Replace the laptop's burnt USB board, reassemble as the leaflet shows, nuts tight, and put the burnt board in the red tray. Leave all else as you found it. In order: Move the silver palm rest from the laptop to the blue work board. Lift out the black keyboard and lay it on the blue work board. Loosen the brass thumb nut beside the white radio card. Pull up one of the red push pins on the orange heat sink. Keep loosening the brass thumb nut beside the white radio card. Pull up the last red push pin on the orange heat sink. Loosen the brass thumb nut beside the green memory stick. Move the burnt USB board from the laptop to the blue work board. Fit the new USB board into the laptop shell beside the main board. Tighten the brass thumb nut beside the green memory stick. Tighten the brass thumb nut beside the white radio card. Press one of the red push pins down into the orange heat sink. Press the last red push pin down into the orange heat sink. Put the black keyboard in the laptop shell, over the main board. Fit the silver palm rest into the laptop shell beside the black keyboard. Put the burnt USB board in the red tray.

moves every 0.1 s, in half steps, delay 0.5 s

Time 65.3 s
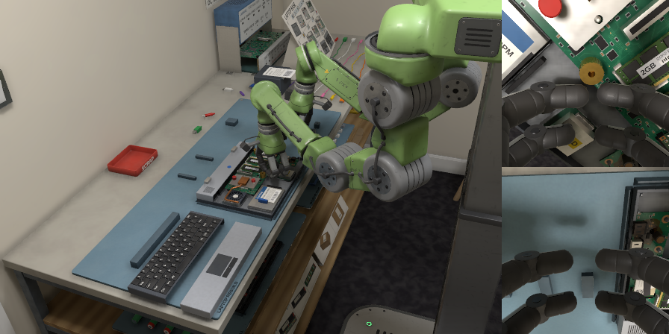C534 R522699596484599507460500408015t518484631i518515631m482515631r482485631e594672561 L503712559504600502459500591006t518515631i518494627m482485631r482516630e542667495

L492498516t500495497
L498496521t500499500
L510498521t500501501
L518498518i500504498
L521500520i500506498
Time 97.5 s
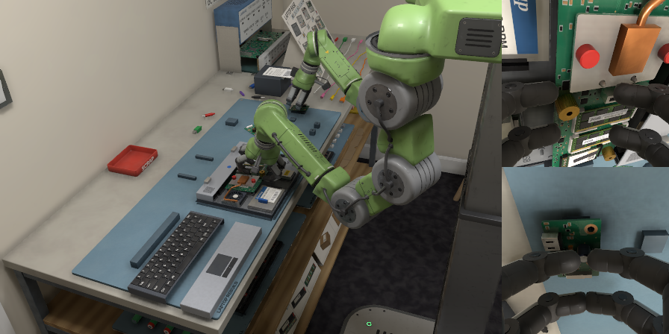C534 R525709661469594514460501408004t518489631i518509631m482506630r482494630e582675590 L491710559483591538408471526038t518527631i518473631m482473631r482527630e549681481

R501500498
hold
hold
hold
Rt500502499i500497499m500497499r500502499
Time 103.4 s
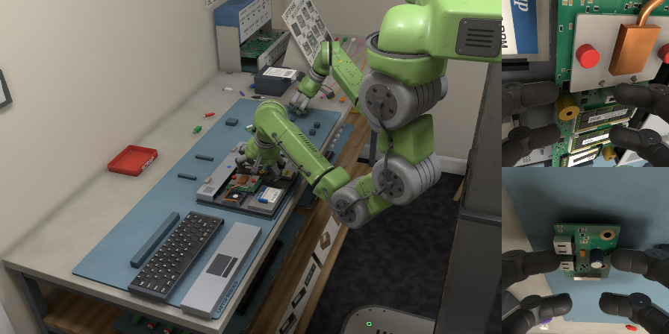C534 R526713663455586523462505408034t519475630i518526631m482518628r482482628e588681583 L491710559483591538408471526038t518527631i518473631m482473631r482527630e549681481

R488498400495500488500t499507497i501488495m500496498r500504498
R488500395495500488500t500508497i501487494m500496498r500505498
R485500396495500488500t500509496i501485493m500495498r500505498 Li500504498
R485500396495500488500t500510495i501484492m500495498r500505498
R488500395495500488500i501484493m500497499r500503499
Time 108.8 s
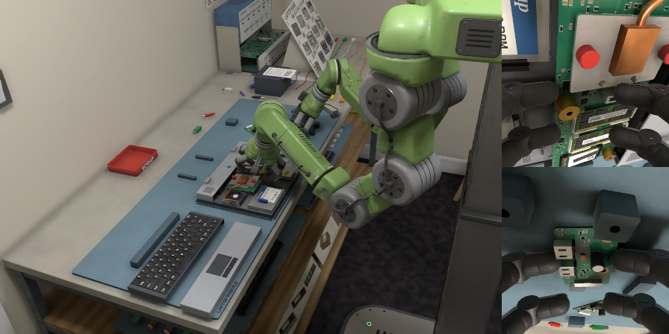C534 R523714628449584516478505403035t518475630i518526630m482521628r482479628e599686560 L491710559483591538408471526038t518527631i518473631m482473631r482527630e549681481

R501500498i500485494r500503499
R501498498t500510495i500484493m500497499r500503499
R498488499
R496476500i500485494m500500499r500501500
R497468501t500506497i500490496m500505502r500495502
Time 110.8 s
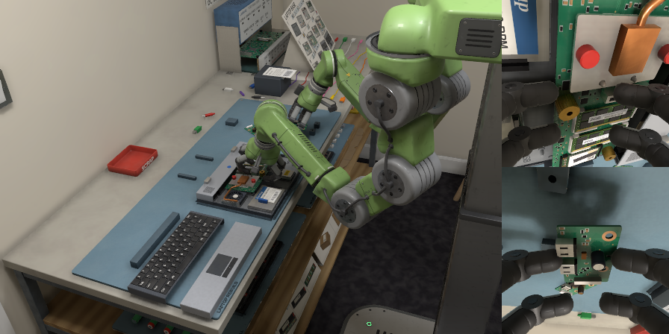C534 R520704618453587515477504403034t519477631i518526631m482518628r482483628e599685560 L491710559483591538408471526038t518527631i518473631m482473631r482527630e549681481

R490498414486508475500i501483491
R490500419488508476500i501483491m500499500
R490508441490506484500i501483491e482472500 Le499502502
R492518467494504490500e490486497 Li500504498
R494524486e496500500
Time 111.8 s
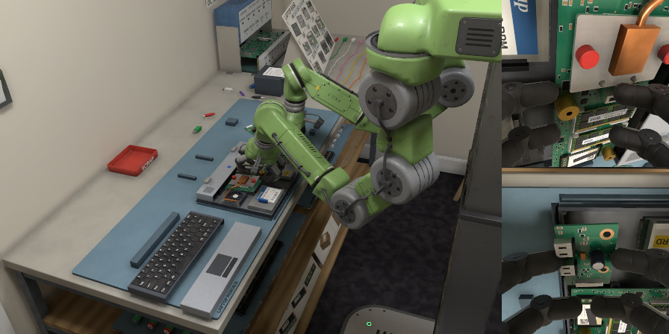C534 R516707579491600503463499407034t518476632i518526631m482511625r482490625e590675560 L491710559483591538408471526038t518527631i518473631m482473631r482527630e549681481

hold
hold
R502500501
hold
hold
hold
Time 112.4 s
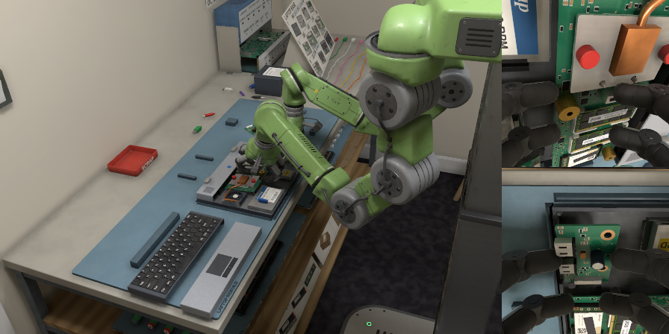C534 R515710579490599502463499407034t519476632i518526631m482518628r482483628e590676560 L491710559483591538408471526038t518527631i518473630m482473631r482527630e549681481

R496500503i501491496
R488502505502500501500i501491496
R486504506i501491496
R486506506502502501500i502491496
R486504506i502491496
R488504505502502501500i502491496
Ri502491496
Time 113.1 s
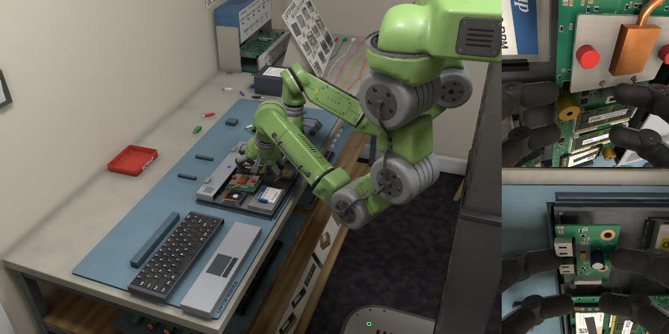C534 R515710580490599502463499407034t519476632i518526631m482518628r482482628e590677560 L491710559483591538408471526038t518527631i518473631m482473631r482527630e549681481

R500500500502500501500i502491496
Ri502491496
Ri502491496
Ri502491496
R500498500i502491496
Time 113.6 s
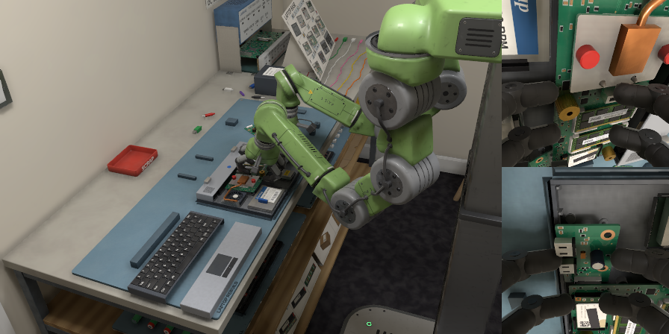C534 R510711582490599504462500408034t519476632i518526631m482518628r482482628e586677561 L491710559483591538408471526038t518527631i518473631m482473631r482527630e549681481

Ri502491496
R500498500497498501500i502491496
R503500499501498507500i502491496
R504502497506500514500i502491496
R504502497509500518500i502491496
R505502498508500520500i503491496
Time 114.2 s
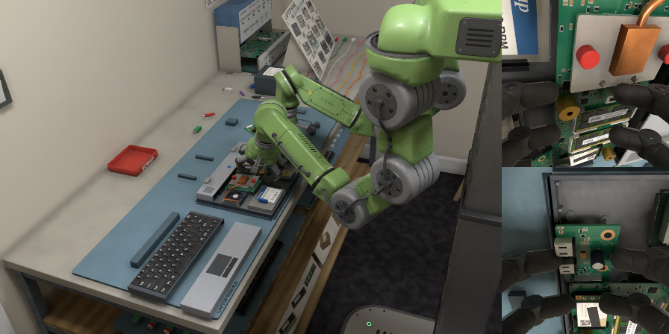C534 R510711582490599505462500408034t519476632i518526631m482518628r482482628e586677561 L491710559483591538408471526038t518527631i518473631m482473631r482527630e549681481

R505504498508500520500i503491496
R504504497509500518500i503491496
R504504497509500518500i503491496
R504504497507500517500i503491496
R505504498505500516500i503491496
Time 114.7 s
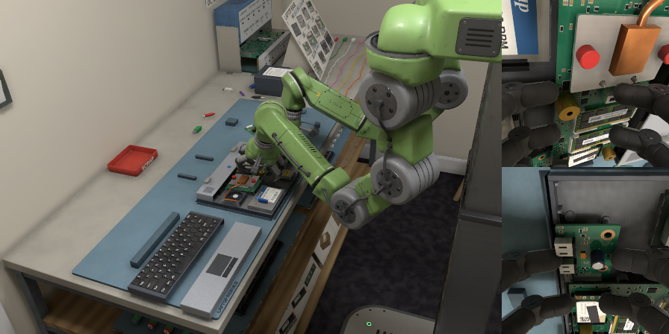C534 R510712582479597508463500407034t519476632i518526631m482518628r482482628e591680560 L491710559483591538408471526038t518527631i518473631m482473631r482527630e549681481

R504502497504500513500t499505497i503489495m500499499r500502499
R503500499503500508500t499504498i503491496m500501500r500501500
Rt500505498i503489495m500499500r500502500
Rt500506498i503487494m500498499r500502499
R501500498t500507497i503486493m500496498r500504498
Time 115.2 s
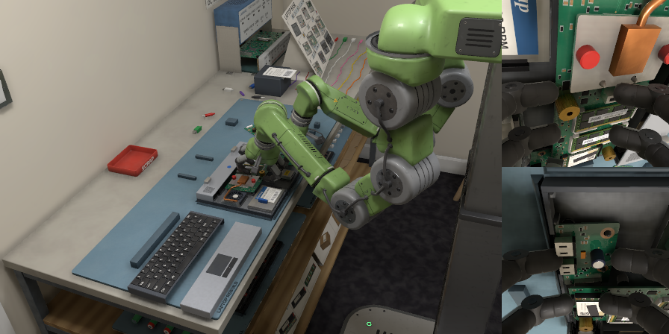C534 R510713582464592515463500407033t519477631i518526631m482518628r482482628e602684557 L491710559483591538408471526038t518527631i518473631m482473631r482527630e549681481

Rt500504499i502491496m500499500r500501500
Rt500501500i501497499m500501501r500499501
Rt500499500i500501500m500503501r500497501
Rt500498500i500502500m500503501r500497501
Rt500497500i500502500m500504500r500496500
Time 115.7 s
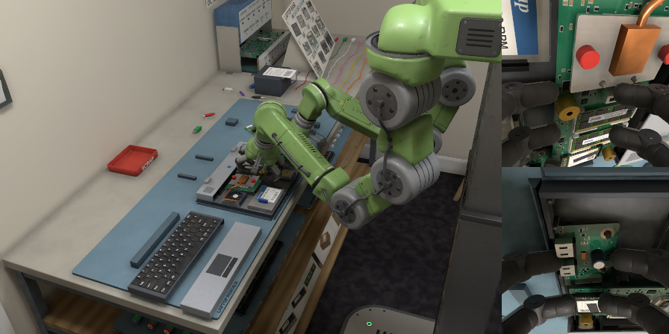C534 R510713582459590516462500407033t518477631i518526631m482516627r482485627e606685556 L491710559483591538408471526038t518527631i518473631m482473631r482527630e549681481

Rt500497500i500503500m500504500r500496500
Rt500493501i500506501m500508500r500492500
Rt500493502i500504500m500509502r500491502
Ri500501499r500492502
Rt500499500i500498499m500505502r500494502
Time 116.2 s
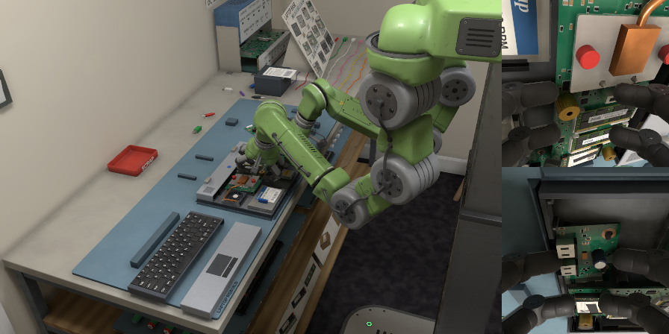C534 R510713581459590516463500407035t518476630i518527631m482518628r482483628e606685556 L491710559483591538408471526038t518527631i518473631m482473631r482527630e549681481

Rt500501499
hold
hold
Rt500501500 Li500503498
hold
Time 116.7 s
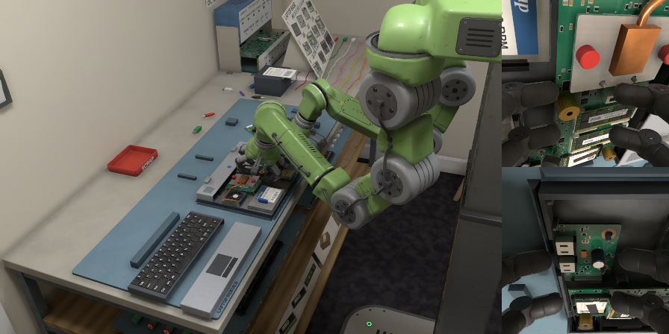C534 R510713581459590516463500407047t518469632i518531631m482527630r482473630e606685556 L491710559483591538408471526038t518527631i518473631m482473631r482527630e549681481

R503488499
R504476497502500501500
R510470494505502503500 Li500504499
R518468491511504505500
R519472489511504505500
R513480491507502504500
R507490495
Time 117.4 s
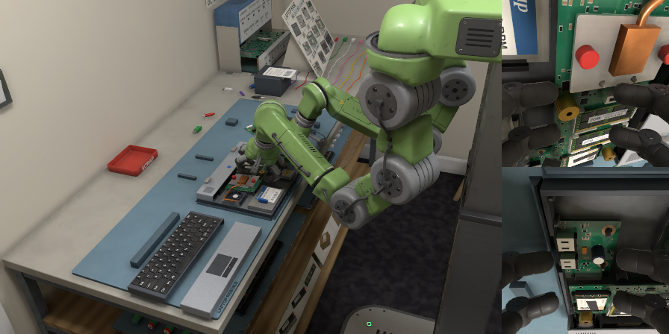C534 R511712581459590516463500407043t518471631i518530630m482529630r482471630e606685556 L491710559483591538408471526039t518527631i518473630m482473631r482527630e549681481

R504496497502500501500
hold
hold
hold
R502498501498500499500t500503500i500497500m500498500r500502500 L501502498501500503500
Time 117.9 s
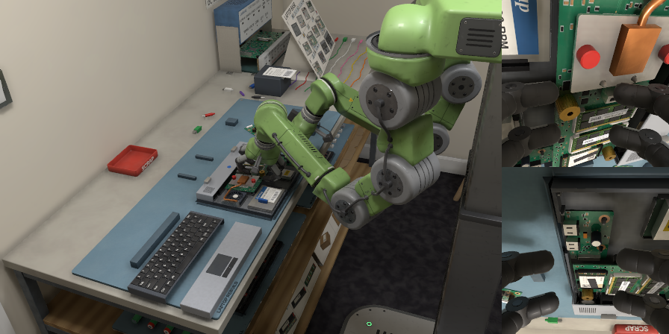C534 R514705580456587524460505408043t518471631i518530630m482529630r482471630e610684556 L491710559483591538408471526038t518527631i518473630m482473631r482527630e549681481

R504498504497500496500t500509500i500492500m500492500r500508500 L503504499504500506500
R504496509496500494500t500512500i500488500m500488500r500512500 L504504497504500509500
R505494512496500494500t500510500i500488500m500488500r500512500 L504504497504500509500i500503499
R508492515495502493500t500506500i500495500m500495500r500505500 L504506497504500506500
R512494517494502490500t500501500 L504506497502500505500
R512492522495500488500t500496499i500496499m500496499r500504499 L504504500i500502500
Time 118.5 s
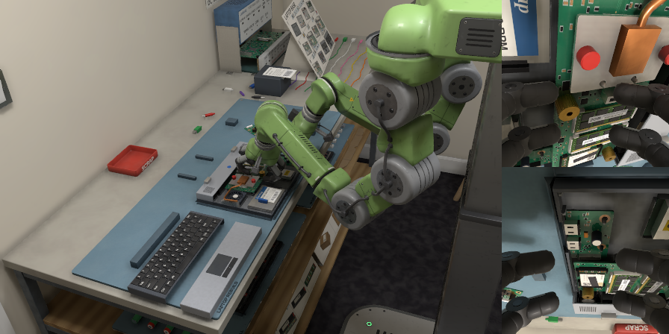C534 R514705580456587523460505408041t518472631i518529630m482528630r482472630e610684556 L491710559481590539408470526038t518527631i518473630m482473631r482527630e550681481

R511490523493500487500t500497500i500498500m500498500r500502500 L505502498
R511488523491500487500t500499500m500499500r500501500 L509502496
R512490524492500485500t500506498i500494497m500494497r500505497 L512500495
R512490524492502485500t500503500i500500501m500500501r500500501 L510496494i500498500
R512490522493502487500t500503499i500496499m500496499r500504499 L507492495499500497500
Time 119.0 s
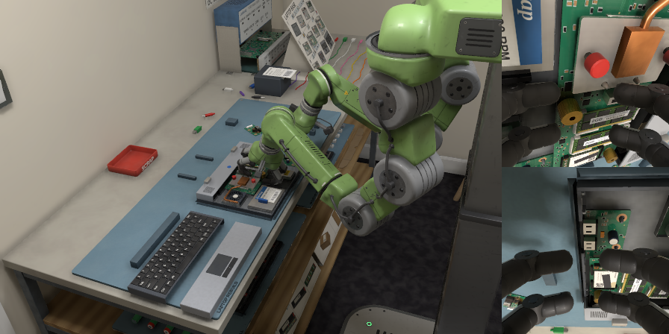C534 R516703584463591519460503408019t518483631i518518631m482518630r482482630e606682556 L492712559475588541410463525037t518527631i518475630m482473631r482527630e553683478

R511492519494500490500t500500501i500503502m500503502r500498502 L503488499495500488500m500499500
R510492516494500490500r500498501 L499480502492500480500
R506494514496500491500 L500474500494500486500
R505494512496500494500i500501500 L500468500
R505496507497500496500 L501468498
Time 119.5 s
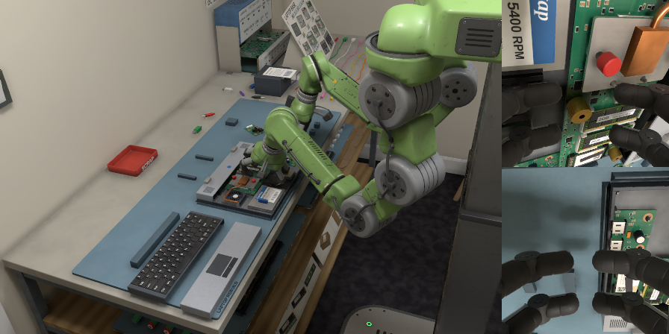C534 R519701591475596512460501408013t518485630i518513630m482513629r482486629e598679559 L494712558476588541410464525037t518528631i518475630m482474630r482527630e554683476

R505496503499502497500 L504472497
L503484499
R503498499 L501494498
hold
hold
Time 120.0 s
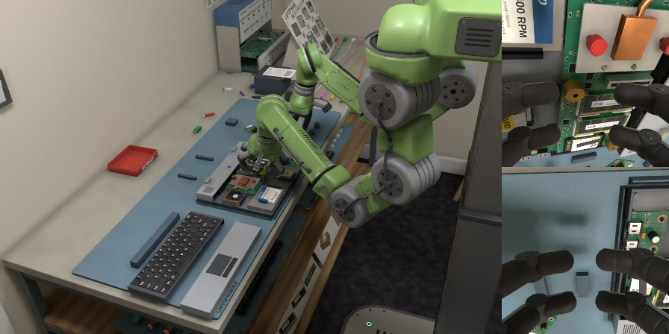C534 R521700595483598507460500408015t518485630i518515631m482515631r482485631e594674561 L494705558485591537407474526038t518527631i518474630m482473630r482527630e549680481

L504498500496508498500t500496499i500502500m500503500r500497500
L506498501492516498500t500491499i500508500m500508500r500492500
L510498503489524499500t500496500i500503500m500503500r500497500
L513500505485530499500t500495498i500509497m500508497r500492497
L513498505483536498500t500502500i500501500m500502500r500498500
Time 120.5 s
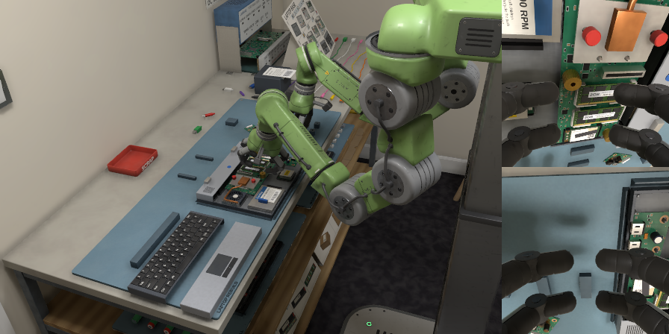C534 R522700595484598507459500409015t518485630i518515631m482515631r482485631e593674561 L494703558485592537407474526038t518527631i518474630m482473630r482527630e549679482

L516498504483540498500t500499501i500504501m500504501r500496501
L516498504480540499500t500498502i500503502m500503502r500497502
L516498504480540499500t500496501m500504501r500496501
L517498506480540499500t500496500r500497500
L517498506482540500500t500493496i500511494m500512494r500488494
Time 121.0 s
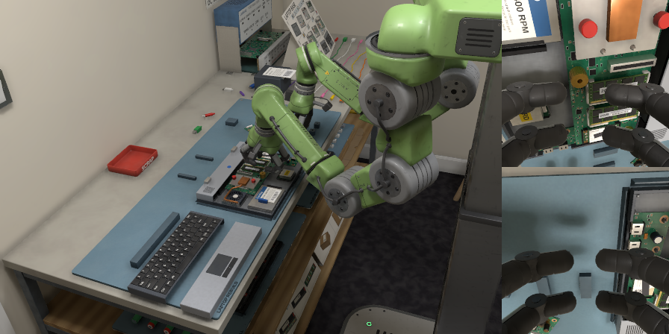C534 R522700595484598507459500409015t518485630i518515631m482515631r482485631e593674561 L496703559493595530414478547024t518520630i518480629m482480629r482520629e546676486

L514498503483536498500t500499500i500501500m500501500r500499500
L514498503486532497500t500497498i500506497m500505497r500495497
L510498503489524499500t500502502i500495503m500495503r500505503
L506498501493516501500t500501501
L505498498
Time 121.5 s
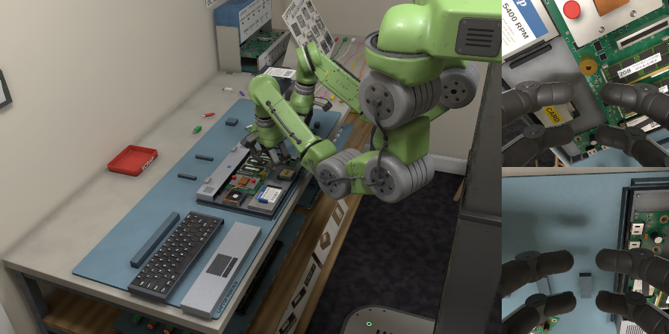C534 R522700595484598507459500409015t518485630i518515631m482515631r482485631e594674561 L500703560502599513438491578017t518517631i518484631m482484631r482516631e542669493

L504500497500502500500
Lm500499500r500501500
hold
L501500498
L499512497
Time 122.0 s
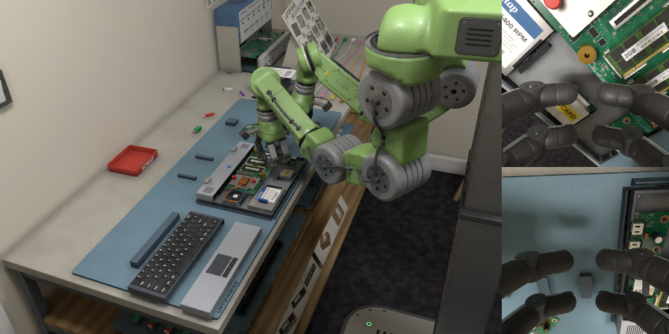C534 R522700595484598507459500409015t518485630i518515631m482515631r482485631e594674561 L503703561505600502458500591014t518515631i518486630m482486631r482514630e541662498

L499524497
L499530497
L502530496
L502526496
L501520498
L491510509
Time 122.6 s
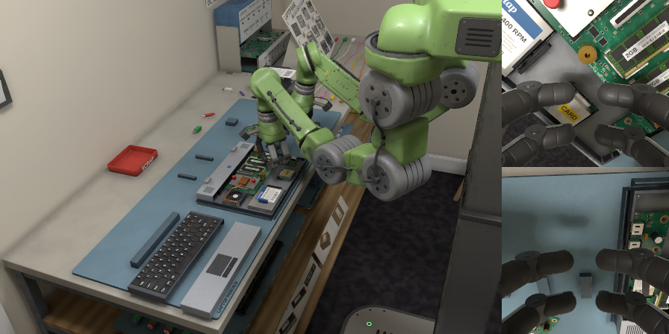C534 R522700595484598507459500409015t518485630i518515631m482515631r482485631e594674561 L503704561505600502459500591015t518516631i518485631m482485631r482515631e541663498

L484504514
L483498507
L481498493
L475498487i500502499
L468500488i500505498
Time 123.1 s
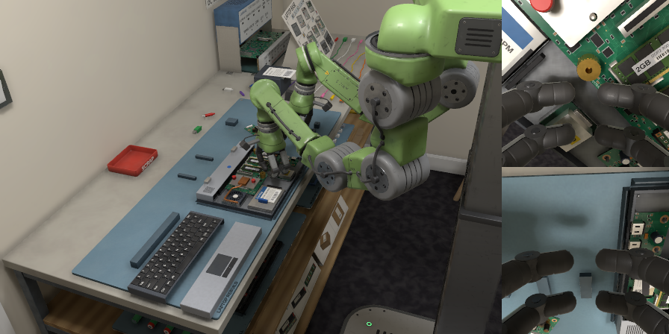C534 R522700595484598507459500409015t518485630i518515631m482515631r482485631e594674561 L503711560505600502458500591015t518516631i518484631m482485631r482515631e542667497

L479500485i500508497
L497498480i500509497
L509498478i500507498
L514498478
L521498486
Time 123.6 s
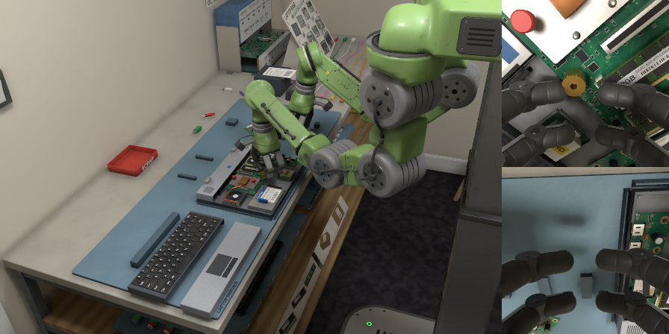C534 R522699595483598507459500409015t518485630i518515631m482515631r482485631e594674561 L499712561505600502458501591021t518516631i518479633m482485631r482515631e539666499

L525498499i500499501
L531502500t500496498i500497501
L531500500
L522500509t500493497
L506500519t500492496
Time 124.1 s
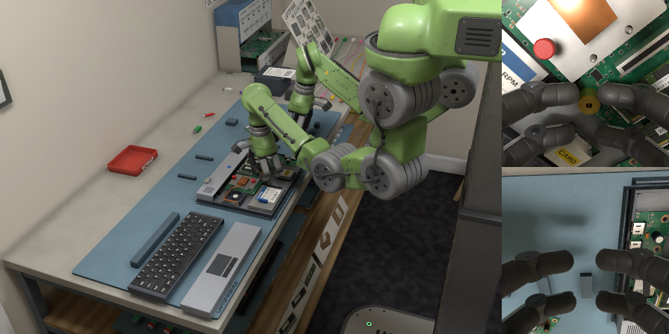C534 R522700596484598507459500409015t518485630i518515631m482515631r482485631e593674561 L497712557505600502458500591013t518516631i518488630m482485631r482515631e540667496

L493498523t500494497
L483500521t500499500
L480500508t500502501
L481498493
L475498487t500502501
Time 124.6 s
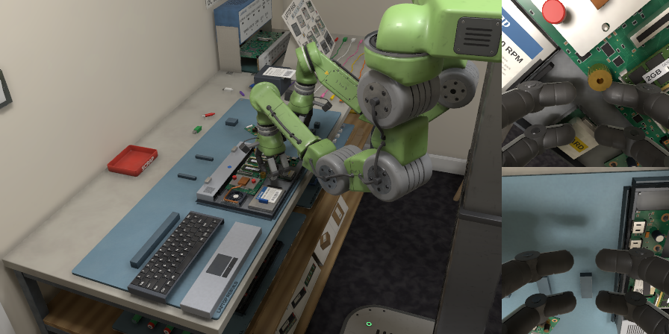C534 R522700596484598507459500409015t518485630i518515631m482515631r482485631e594674561 L503712558505600502459500591016t519517631i518485630m482485631r482515631e542668495

L466500487
L475500483i500507498
L493498479i500509497
L507498477i500508497
L514498478
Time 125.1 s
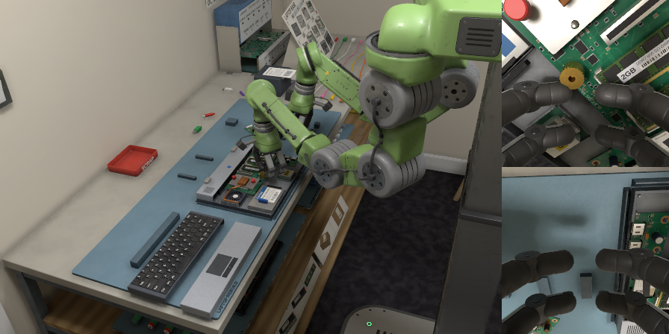C534 R522700596484598507459500409015t518485630i518515631m482515631r482485631e594674561 L500712562506600502458501591017t519514630i518482631m482485631r482515631e539666499

L521498486i500501499
L526498497i500498501
L531502500i500497501
L533502501t500495498
L522500509t500493497i500498501
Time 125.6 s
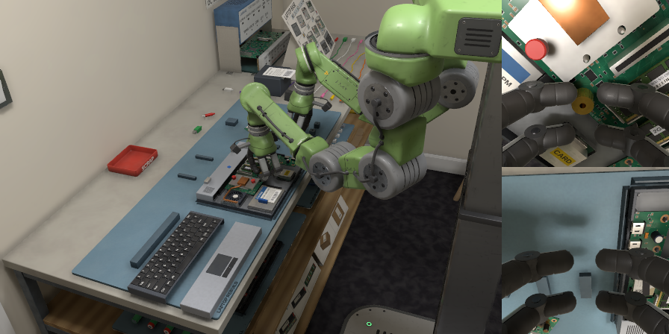C534 R522700596484598507459500409015t518485630i518515631m482515631r482485631e593674561 L497712558505600502458500591012t519515631i518487630m482485631r482515631e539667497

L506500519t500492496
L490498524t500495497
L483500521t499500500
L480500508t500502501
L481498493
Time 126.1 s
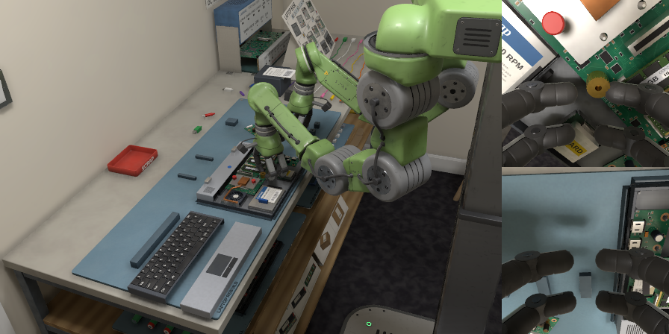C534 R521700596484598507459500409015t518485630i518515631m482515631r482485631e594674561 L502712558505600502459500591019t519521633i518486630m482485631r482515631e542668495

L475498487
L467500486
L475500483i500507497
R496500498 L492498480i500509497
L501498485i500508497
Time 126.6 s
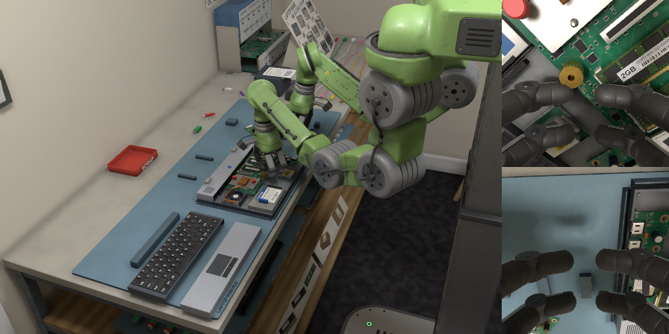C534 R522700595484598507459500409015t518485630i518515631m482515631r482485631e593674561 L501712563506600502458501591016t518514630i518483631m482485631r482515631e540666499

Li500505498
hold
Li500502499
L500498496
L505498489i500501499
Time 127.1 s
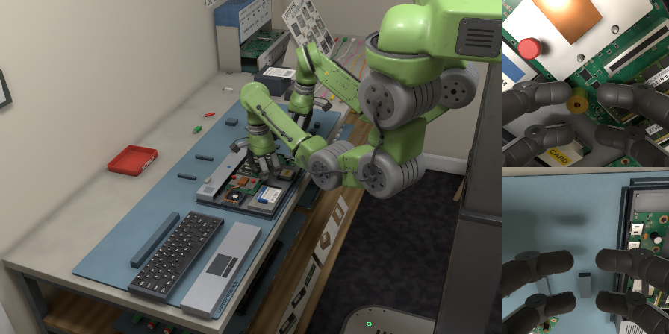C534 R521700595484598507459500409015t518485630i518515631m482515631r482485631e593674561 L496712559506600502458500591016t519515630i518484631m482485631r482515631e538666498

L511498483i500500499
L519500489
L527500500i500497501
L533500501
L534500499
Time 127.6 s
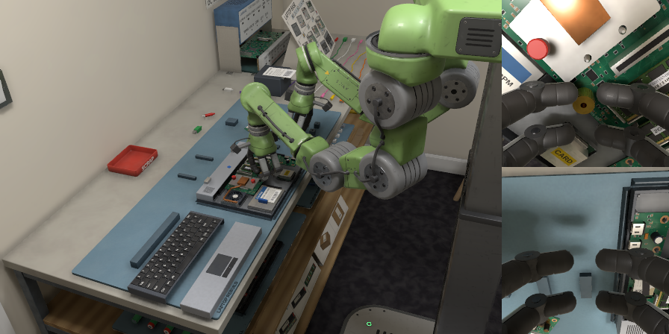C534 R522700595484598507459500409015t518485630i518515631m482515631r482485631e593674561 L496712558505600502458500591012t519515630i518487630m482485631r482515631e539667497

L523502507t499493497
L506500519t500492497
L490498524t500495498
L480500521t501500500
L480500508t500502501
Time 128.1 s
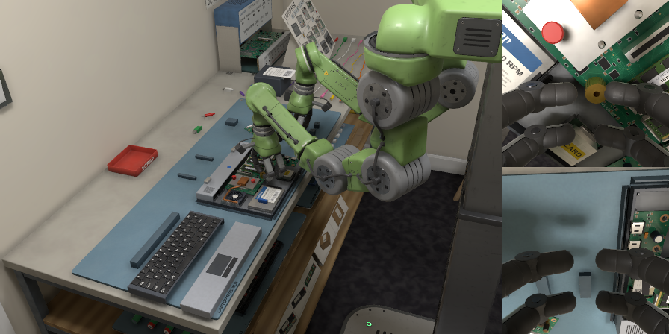C534 R521700595484598507459500409015t518485630i518515631m482515631r482485631e593674561 L500712557505600502459500591019t519521633i518486630m482485631r482515631e542667495

L483498494
L473498486i500502500
L465500485
L470502480i500506499
L488500478i500509498
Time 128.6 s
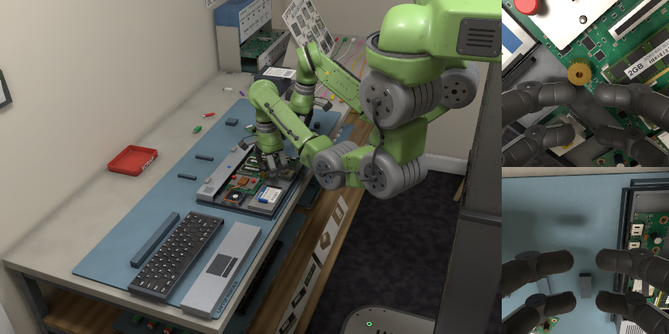C534 R522700595484598507459500409015t518485630i518515631m482515631r482485631e593674561 L501712562505600502459501591012t519513629i518485630m482485631r482515631e540667499

L507498477i500507498
L514498478i500504498
L521498486
L526498497i500499500
L531502500i500497501
